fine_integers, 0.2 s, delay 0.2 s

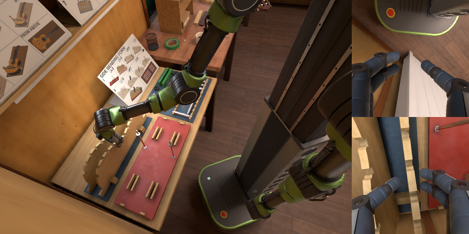R 624 -267 966, -8 7 -99, -76 64 10, 29, tips 0 -24 145, 12 22 146, -12 22 146. L 35 220 661, 0 0 -100, -100 0 0, 34, tips 0 26 146, 12 -25 147, -12 -25 147. Base. Camera 388 295 1846, -9 -56 -83, -95 30 -10
62394,-26653,96581,13130,-27999,-1453,2934,0,-2399,14503,1152,2245,14626,-1152,2245,14626,3492,22025,66072,22216,-22210,-55,3362,0,2574,14561,1151,-2499,14661,-1152,-2498,14661,0,0,0

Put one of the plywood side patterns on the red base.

62221,-26518,94054,13148,-28035,-1423,2969,0,-2386,14583,1151,2281,14628,-1151,2281,14628,3487,22021,66073,22212,-22206,-47,3414,0,2619,14584,1151,-2530,14669,-1151,-2530,14669,-1,-11,2
